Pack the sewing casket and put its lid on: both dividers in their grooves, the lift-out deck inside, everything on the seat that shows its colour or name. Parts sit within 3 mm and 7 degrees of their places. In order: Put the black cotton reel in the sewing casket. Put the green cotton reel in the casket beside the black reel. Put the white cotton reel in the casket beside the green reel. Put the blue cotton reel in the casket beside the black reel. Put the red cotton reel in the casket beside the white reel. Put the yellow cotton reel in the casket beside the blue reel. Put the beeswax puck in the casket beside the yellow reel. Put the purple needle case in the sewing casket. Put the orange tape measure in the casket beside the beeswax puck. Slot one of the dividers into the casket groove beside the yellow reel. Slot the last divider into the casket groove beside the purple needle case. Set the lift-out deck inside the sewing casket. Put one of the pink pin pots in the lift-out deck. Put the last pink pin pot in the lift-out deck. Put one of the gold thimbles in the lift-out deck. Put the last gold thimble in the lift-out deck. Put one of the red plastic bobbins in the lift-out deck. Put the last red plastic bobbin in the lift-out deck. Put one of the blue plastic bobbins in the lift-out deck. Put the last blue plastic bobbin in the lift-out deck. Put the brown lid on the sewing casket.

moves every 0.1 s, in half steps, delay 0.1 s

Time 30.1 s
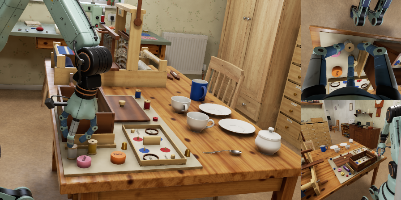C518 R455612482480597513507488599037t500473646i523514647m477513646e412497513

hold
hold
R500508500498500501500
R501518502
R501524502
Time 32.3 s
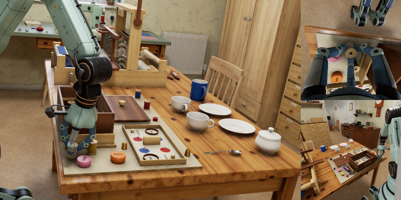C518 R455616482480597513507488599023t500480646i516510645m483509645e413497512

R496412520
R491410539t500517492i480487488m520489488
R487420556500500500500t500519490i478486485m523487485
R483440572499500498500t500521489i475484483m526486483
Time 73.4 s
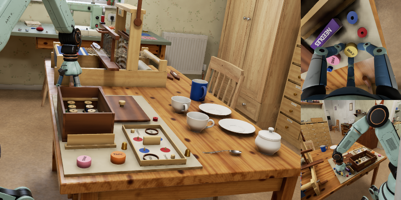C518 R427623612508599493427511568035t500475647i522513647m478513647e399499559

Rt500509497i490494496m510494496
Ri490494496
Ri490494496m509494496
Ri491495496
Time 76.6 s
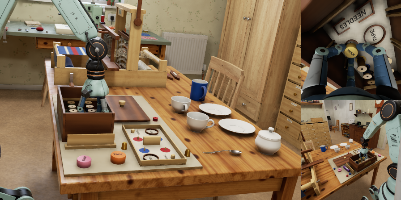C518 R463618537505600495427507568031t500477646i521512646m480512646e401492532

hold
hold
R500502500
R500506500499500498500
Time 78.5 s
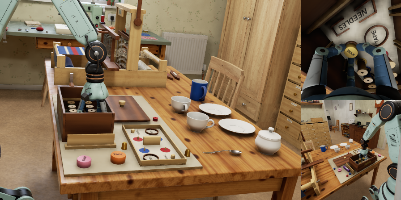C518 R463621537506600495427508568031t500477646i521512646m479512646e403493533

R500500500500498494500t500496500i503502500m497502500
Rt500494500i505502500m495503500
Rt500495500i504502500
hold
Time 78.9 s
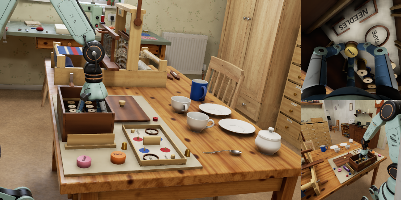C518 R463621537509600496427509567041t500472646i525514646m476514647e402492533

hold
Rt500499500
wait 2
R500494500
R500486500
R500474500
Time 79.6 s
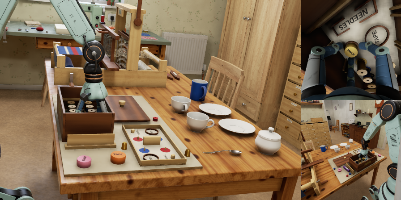C518 R463620537509600496427509567045t500469646i527515646m474515647e401492532

R498460501
R495442510
R493430522500502500500
R484428543501516502500
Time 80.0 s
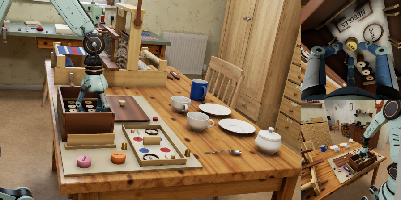C518 R462610539509600496427510568045t500469646i527515646m474515647e392488531

R477434562503532500500t500493500i505503500m494503500
R470448576503546500500t500491500i507504500m492504500
R466460587506554500500t500495500i505503500m495503500
R466472592506558500500t500487500i512507500m488507500
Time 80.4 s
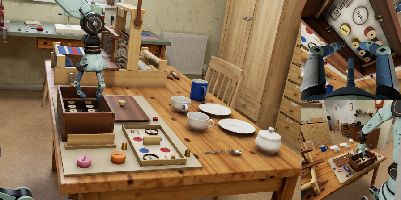C518 R457597552508600495447509585057t500462646i532518646m468518647e384486529

R464482594504560499500t500477500i521512500m479512500
R463490595504562499500t500473500i524514500m476514500
R463496595506564500500t500481500
R463500595504564502500
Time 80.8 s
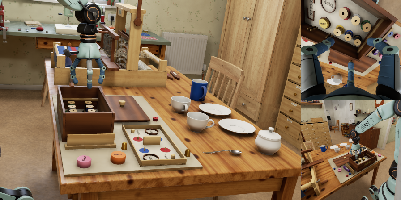C518 R449593573507600494490507599107t500438647i553530647m447531647e386487531

R463508595504562502500
R464518594504558499500
R464530591504554499500
R468548583503548500500
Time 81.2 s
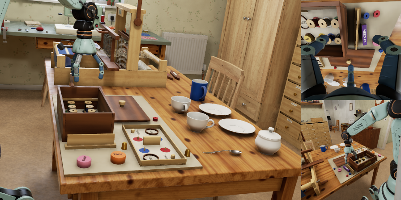C518 R441595593505600493534505594118t500433647i558533646m442533647e392490539

R475564569503536500500
R482568547503520500500
R491562526
R496548511
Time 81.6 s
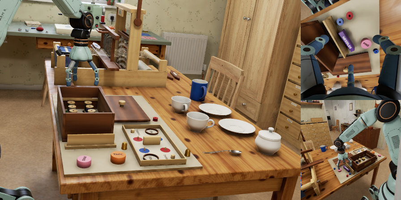C518 R436608606504600493554504584118t500433647i558533646m442533647e398495550

R498532504
R500518500
R499510498
hold
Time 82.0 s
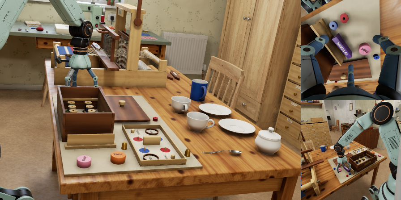C518 R436614606503600494554504584118t500433647i558533646m442533647e400496553

R500500500
hold
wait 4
R499508498
R499516498
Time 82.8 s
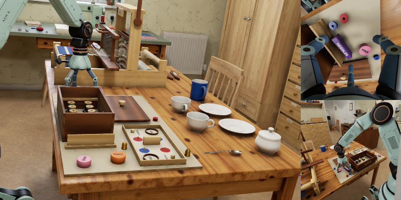C518 R436615606503600494554503584118t500433647i558533646m442533647e400497553

R499522498
R500524500
R500522500
R502516499t500507500i494497500m504497500
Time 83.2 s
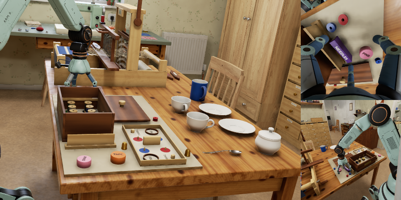C518 R436619606503600494554504584118t500433647i558533646m442533647e401498555

R502510499t500513500i489494500m510494500
R500506500
Ri495497501m504498500
Rt500499500i494496500m506496500
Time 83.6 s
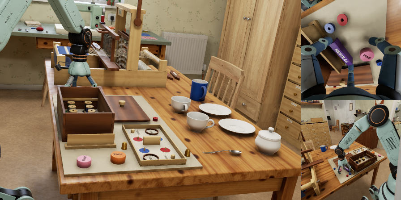C518 R436621606503600494554503584100t500442647i548528646m448531647e402499556

Rt500511500i479488497m522486498
Rt500524498i466480491m536478493
Rt500531496i467481489m537476491
Rt500528497i479488492m529472491
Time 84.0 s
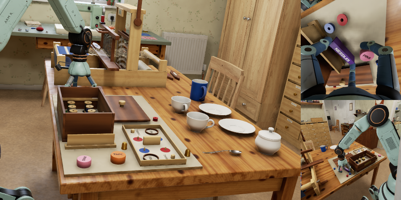C518 R436621606503600494554504584070t500442647i518511640m463534646e402499556

Rt500525497i500500501m512471495
Rt500518499i513508507m502473498
Rt501514499i518510508m500477499
Rt501511500i515509505m502482500
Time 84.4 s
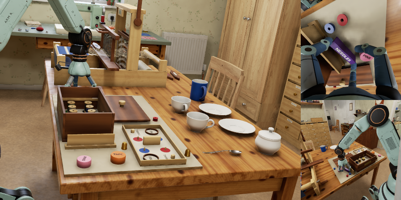C518 R436621606503600494554504584076t500442647i523513643m456532646e402499556

Rt501509500i511506503m505486500
Rt500508500i508505501m506488500
R499496498t500506500i507504501m505490500
R499478498m505491500
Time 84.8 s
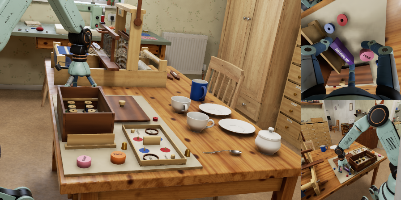C518 R436621606503600494554503584087t500442646i535520646m453531647e402498555

R500452497t500506500i504502500m505492500
R504424492
R504404483498502501500t500505500i502501500
R508398469497504500500
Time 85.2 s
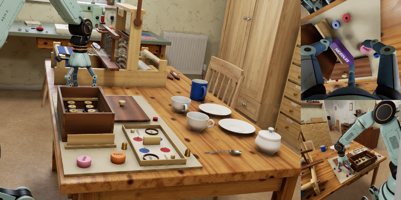C518 R436606604503600494554504584090t500441646i538522646m453531647e396493548

R514406451494504500500m505493500
R521428429492506499500i501501500
R525456413492506499500
R528484403492506499500
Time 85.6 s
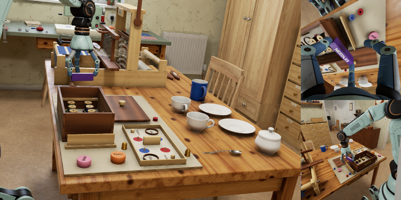C518 R440590590503599489558507581091t500441646i539523646m453531647e390488536

R528506397490508498500
R529524399489508499500
R528536403489506499500
R528544403490508498500
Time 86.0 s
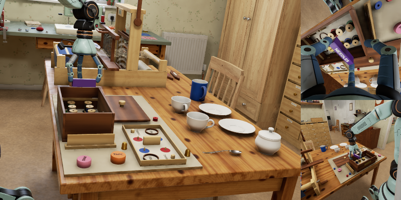C518 R446594568503598483562512578091t500441646i539523646m453531647e387487531

R526546404490508498500
R528546403490506498500
R527546406492506496500
R526548404492506496500
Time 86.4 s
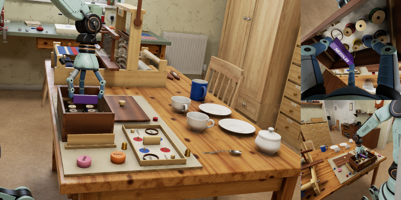C518 R452603547503597477566515574091t500441646i539523646m453531647e389488532

R524548408492506496500
R522548421492504496500
R518544440
R511536464497502500500
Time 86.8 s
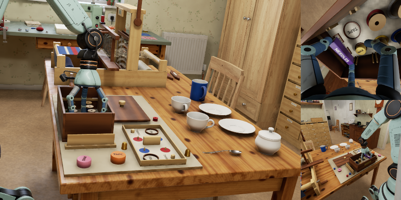C518 R456613530504596473568517571091t500441646i539523646m453531647e396490533

R506526482
R502516490499500498500
R502508496
hold
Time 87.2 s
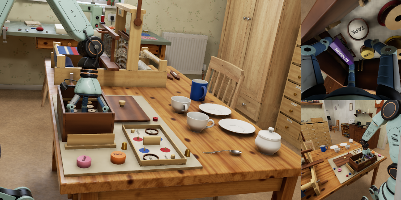C518 R457617527504596472569517570091t500441646i539523646m453531647e399491533

hold
hold
hold
R499500498503502497500
R499500496506504495500
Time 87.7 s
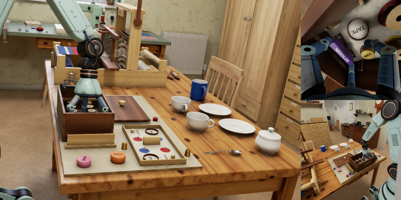C518 R457617527505596473569516570091t500441646i539523646m453531647e399491533

R499504498
R500510500
R501510502503500500500
R502504506
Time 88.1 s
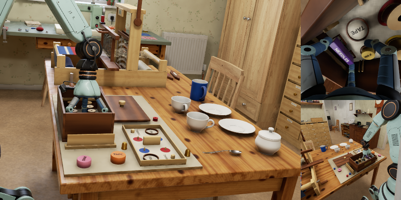C518 R457619527506597476571513570091t500441646i539523646m453531647e399491533

R504500505506500500500
R503500500514500501500
R501500492524500503500
R500500487528498502500
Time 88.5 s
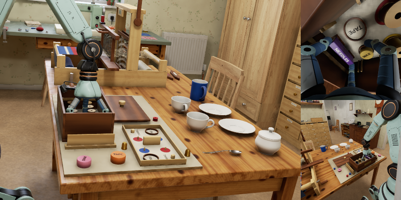C518 R457619527504599486571507571091t500441646i539523646m453531647e398491531

R501500489524498501500
R500498494514500501500
hold
R500502500m505493500
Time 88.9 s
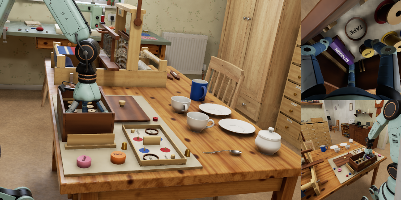C518 R457618526504600497570500571091t500441646i539523646m453531647e398490530

hold
R500500500t500504500m503495500
Rt500501500m501499500
Rt500498500i501501500m499501500
R500498503t500496500i503502500m497502500
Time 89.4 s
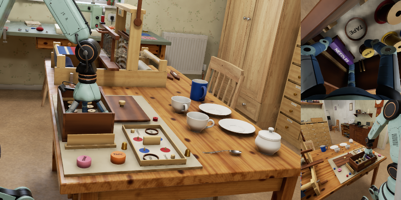C518 R457619526504600497570500571093t500440646i539523646m452532647e398490530

Rt500494500i508505500m494503500
R500500503t500491500i516509500m489504500
R500502503t500497500m494501500
R498500504i510505500m497499500
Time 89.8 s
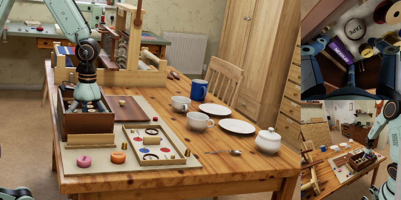C518 R457618527504600497570500571114t500432646i553531647m443535647e398490530

hold
R498500501t500501500
Rm500499500
R500500503
hold
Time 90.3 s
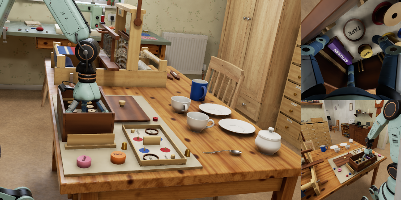C518 R457618527504600497570500571115t500434646i557532647m443533647e398490530

R500500500
hold
R500498500
R500492500
R500482500
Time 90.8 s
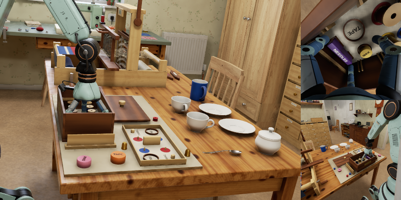C518 R457618528504600497570500571115t500434646i557532647m443533647e397490530

R500470500
R500454500
R500432500
R502416496t500509500i493496500m507496500
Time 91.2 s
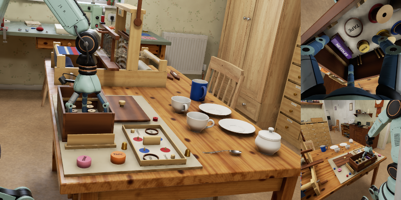C518 R457608528504600497570499571115t500434646i557532647m443533647e389488530

R511408482500506500500t500512500i490494500m510494500
R526420465501516502500t500511500i490494500m510494500
R546456440503534503500t500506500i490494500m510494500
R560494423502552506500t500504500i490494500m510494500
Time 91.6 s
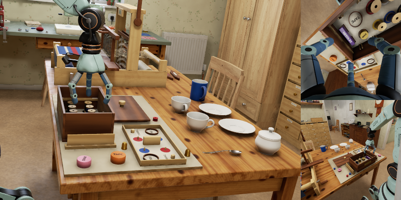C518 R462592520503600498579499561090t500446646i546526647m454527647e385487529

R565526416504564507500t500504500i490494500m510494500
R562544418504568507500t500506500i489494500m510494500
R559550421501570507500t500509500i495497500m509495500
R557554425500568506500t500512500i495498500m505497500
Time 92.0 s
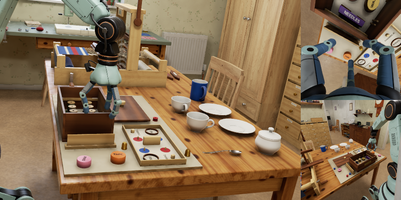C518 R475599502496600501599504516068t500453646i534520647m465520647e406493524

R557556425500564506500t500511500i496498500m504498500
R556554426498558507500t500504499i490495498m508495498
R545550438498544504500t500500501i499499500m501499500
R530544458498528501500t500505499i494496498m507496498
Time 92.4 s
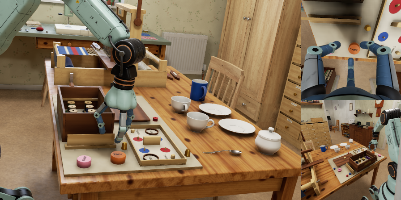C518 R487611487491600503596509474053t500462646i528516646m472516646e423504514

R517534477t500503501i503502501m497502501
R508526491t500502500
R503516497499500498500
hold
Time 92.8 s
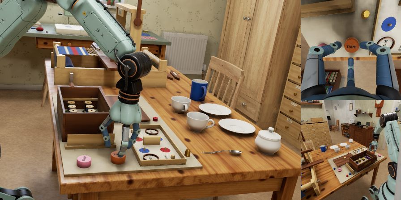C518 R489617484491600503595509469054t500465647i530518647m470517647e427507511

hold
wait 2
R500502500
hold
hold
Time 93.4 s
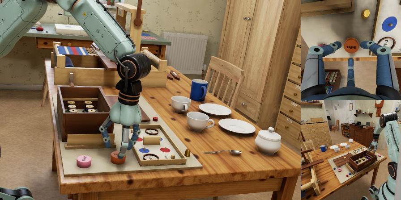C518 R489617484492600503595509469055t500465647i531518647m469518647e427507512

hold
R498506501
R498514501
R500518500
R500520500
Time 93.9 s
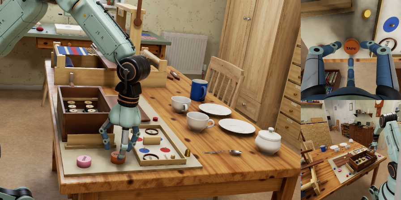C518 R489619484492600503595509469055t500465647i531518647m469518647e428508511

R500518500
R500514500t500505500i495497500m505497500
R500508500
R500504500t500505500i495497500m505497500
